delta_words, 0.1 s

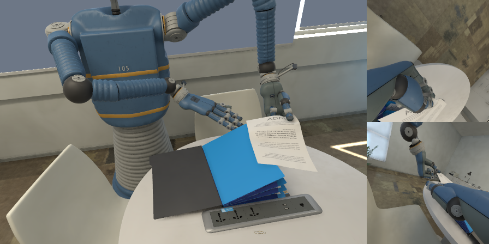R 113 618 967, 31 95 1, 81 -25 -54, 46, tips 92 165 119, 47 229 154, 8 245 163, -31 231 156. L 424 500 803, -7 3 -100, -14 -99 -2, 0, tips 26 -62 199, 42 -81 200, 11 -83 201, -19 -68 90. Camera 1388, -3 51 86, 100 7 0

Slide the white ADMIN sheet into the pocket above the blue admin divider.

R right 0 tipaway 0 close 1t500500500i500500500r498503497 L right 0t502488496i498505497m499507497r500500500
